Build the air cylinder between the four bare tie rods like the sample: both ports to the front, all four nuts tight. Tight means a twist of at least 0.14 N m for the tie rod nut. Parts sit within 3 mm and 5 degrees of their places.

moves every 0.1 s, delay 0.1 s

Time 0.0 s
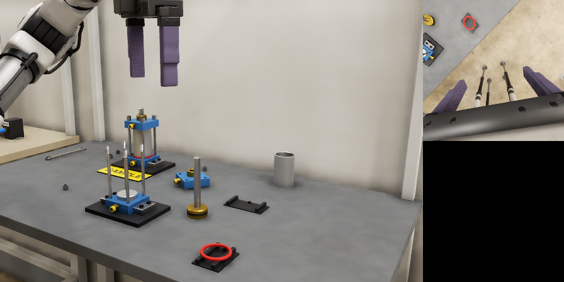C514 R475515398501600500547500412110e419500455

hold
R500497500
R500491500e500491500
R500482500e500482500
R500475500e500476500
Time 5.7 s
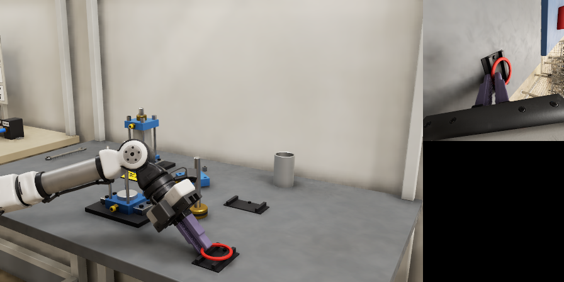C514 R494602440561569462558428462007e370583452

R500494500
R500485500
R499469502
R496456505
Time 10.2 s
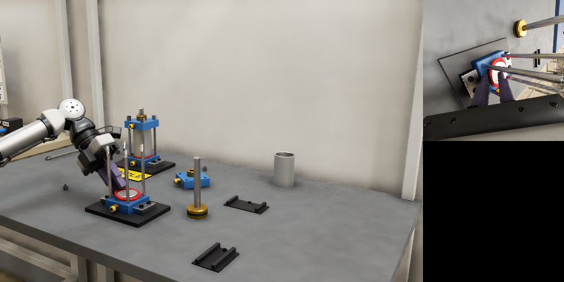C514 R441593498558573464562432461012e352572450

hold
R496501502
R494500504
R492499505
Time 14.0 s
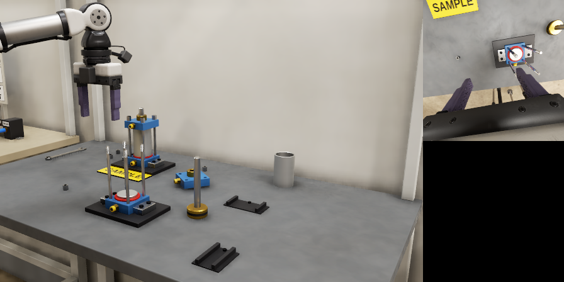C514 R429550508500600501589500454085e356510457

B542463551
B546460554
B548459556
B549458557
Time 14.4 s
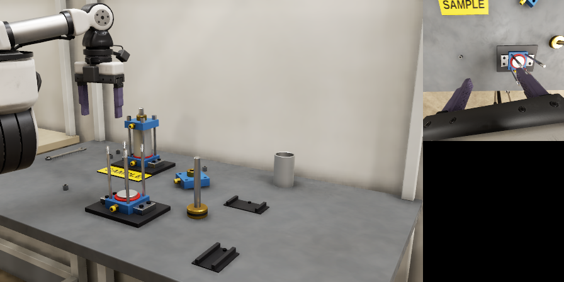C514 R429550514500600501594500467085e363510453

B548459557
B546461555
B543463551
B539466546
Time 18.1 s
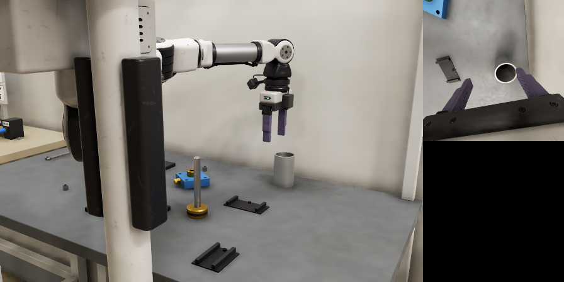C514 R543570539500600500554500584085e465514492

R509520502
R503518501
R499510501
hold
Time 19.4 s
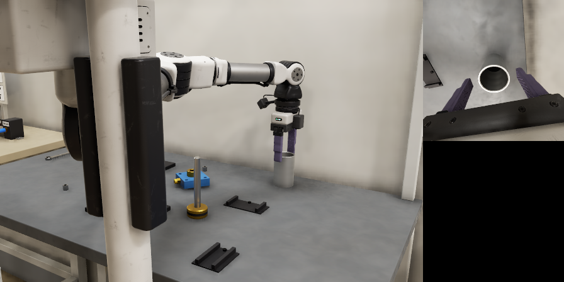C514 R549586541500600500553500585085e473523492

hold
R500503500
R500500500
hold
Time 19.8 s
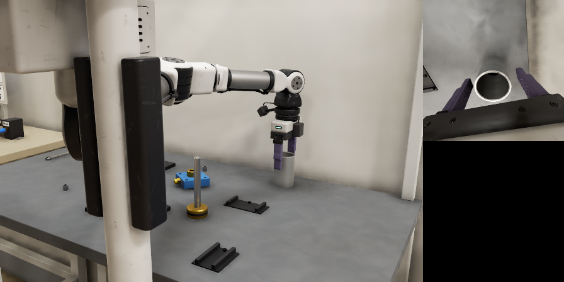C514 R549590542500600501553499585085e473525492

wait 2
R500500500501500500460
R500500500500500500460
R499500500500500500460
hold
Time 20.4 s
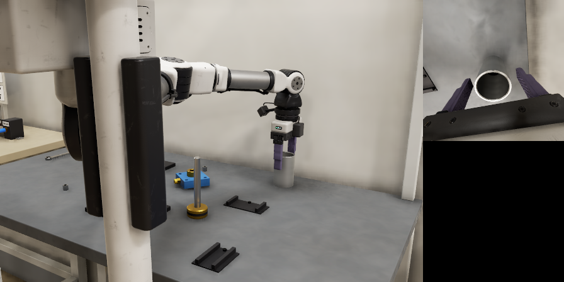C514 R549590541500600501553499585084e473525492

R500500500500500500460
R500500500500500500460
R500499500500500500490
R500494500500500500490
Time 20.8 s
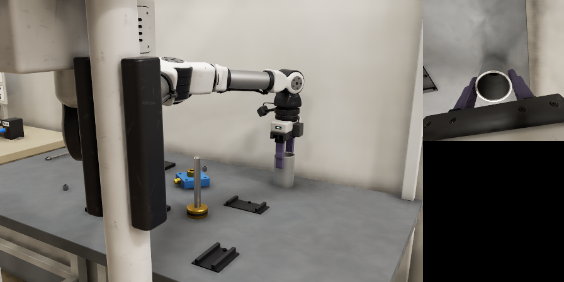C514 R549590541500600501553499585057e473525492

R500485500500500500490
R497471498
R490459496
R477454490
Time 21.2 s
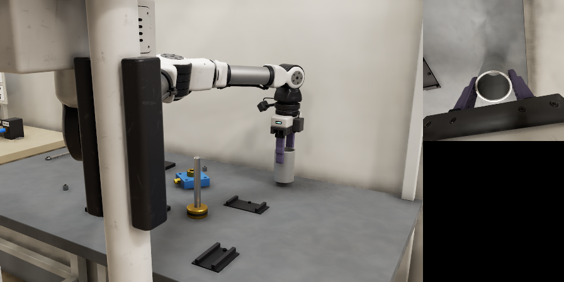C514 R549584541500600501553499585058e472522492

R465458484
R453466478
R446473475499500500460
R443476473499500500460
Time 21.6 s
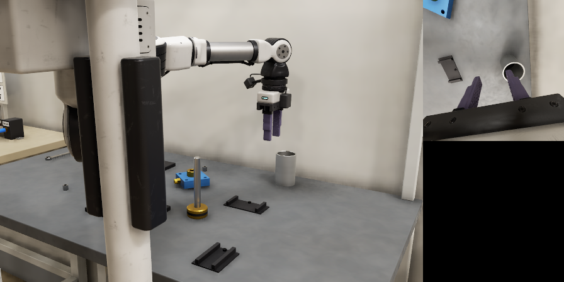C514 R536568535500600502553498585047e456511492

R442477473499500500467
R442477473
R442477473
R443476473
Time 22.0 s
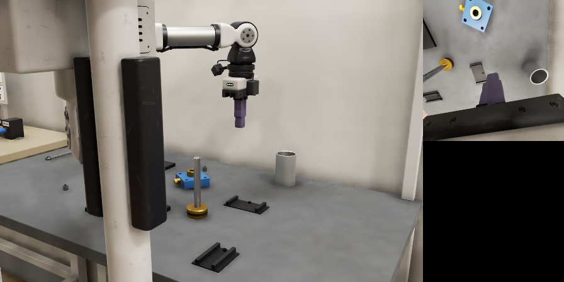C514 R513558525501600502553498585000e430504485

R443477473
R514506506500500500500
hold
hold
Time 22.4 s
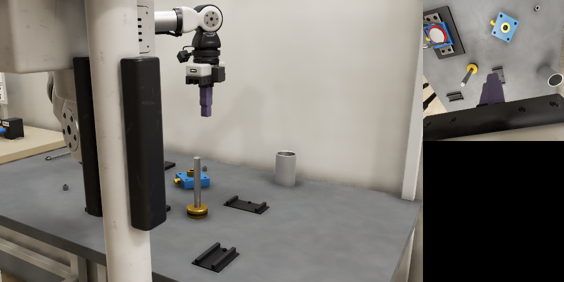C514 R497551518501600502553497585000e415500478

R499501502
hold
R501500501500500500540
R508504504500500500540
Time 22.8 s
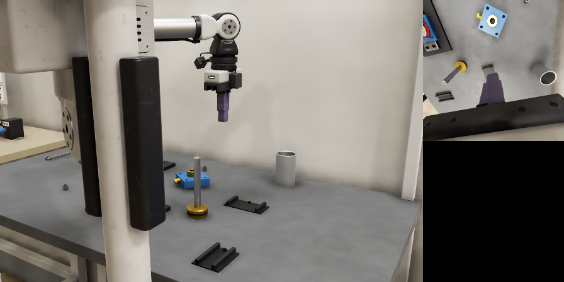C514 R504554521501600502553498585000e422501482

R515506507500500500540
R525508512500500500540
R536512518500500500540
R547516524500500500540
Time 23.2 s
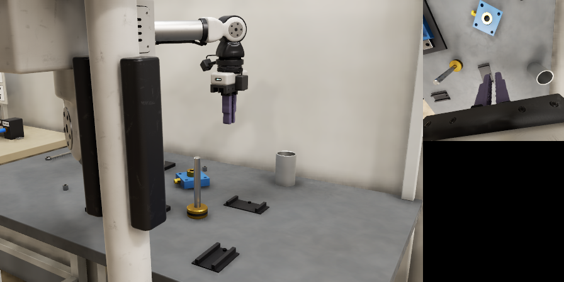C514 R510556523501600502553498585016e428503484

R553518527500500500540
R556518528500500500540
R555519527
R551518525
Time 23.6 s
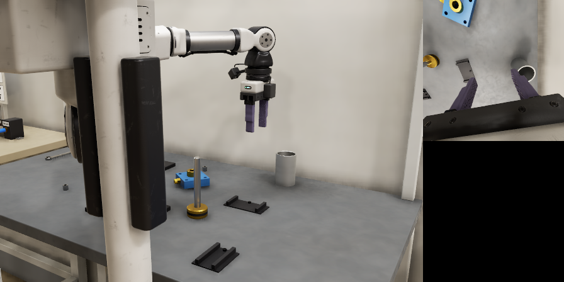C514 R530563534500600501553499585074e450508491

R543518522
R531521516
R519524510
R508522505
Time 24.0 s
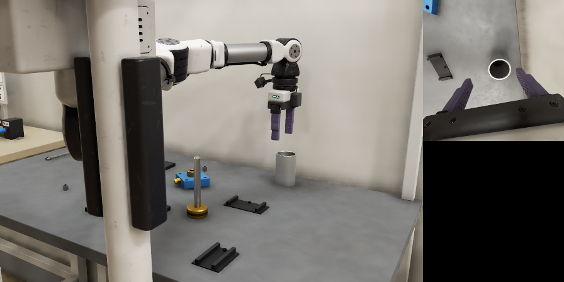C514 R548570542500600501553499585085e473515491

R502516502
hold
hold
R500500500
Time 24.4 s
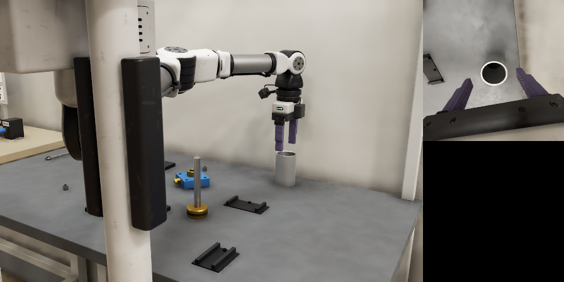C514 R550577543500600501553499585085e475519491

hold
hold
R500504500
R501511500
R501520501
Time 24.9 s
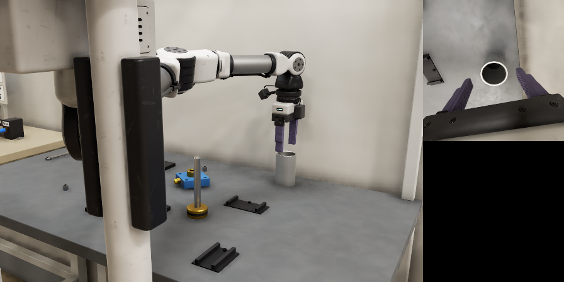C514 R550578543501600501553498585085e475519491

R501527501
R501526500
R501520500
R500510500
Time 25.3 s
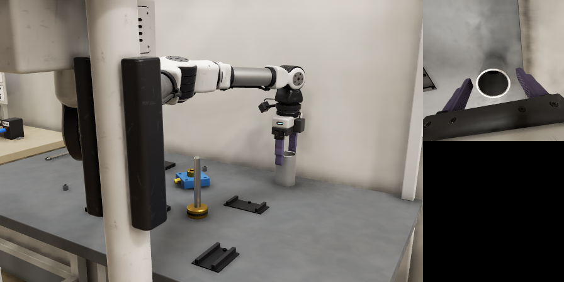C514 R550588544501600501553499585085e475524492

R500504500
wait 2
R500500500500500500460
R500500500500500500460
R500500500500500500460
hold
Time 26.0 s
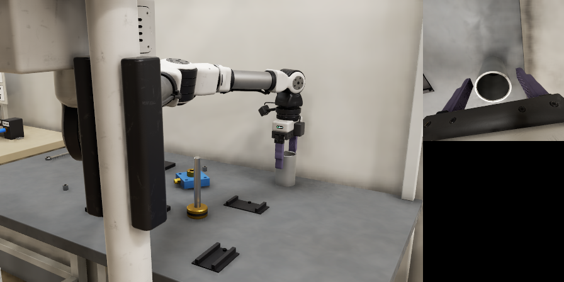C514 R550590544501600501553499585085e476525492

R500500500500500500460
R500500500500500500460
R500500500500500500490
R500500500500500501490
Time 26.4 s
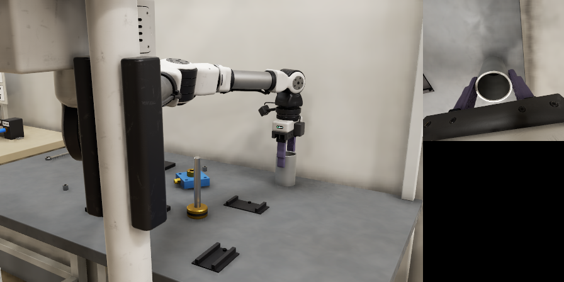C514 R550590544501600501553498585057e476525492

R500498500500500501490
R500492500
R499482500
R495468498
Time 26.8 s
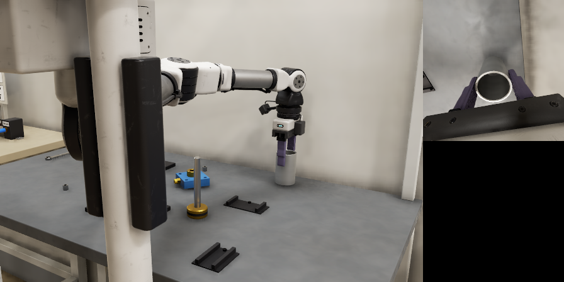C514 R551588544500600501553499585057e476525492

R488458494
R475455487
R461459481500500500500
R450466477
